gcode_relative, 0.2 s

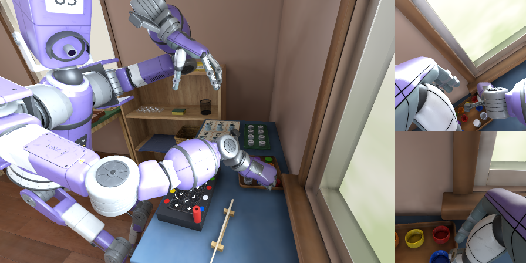R 694 76 47, 17 47 -87, 95 -33 1, 3, tips 15 33 124, 16 60 126, 7 43 74, -10 40 66. L 483 46 380, 0 0 -100, -100 0 0, 96, tips 15 12 123, 21 -106 124, 4 -106 125, -13 -107 122. Base. Camera 620 -419 492, -26 85 -46, 96 25 -8

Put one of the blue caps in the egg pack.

T1 G91 G1 X1.1 Y4.6 Z-2.9 A0.0 B0.0 C0.0 S2.5
T1 M100 (thumb) 0.0 1.0 -0.5
T1 M100 (index) 0.0 -1.9 -0.5
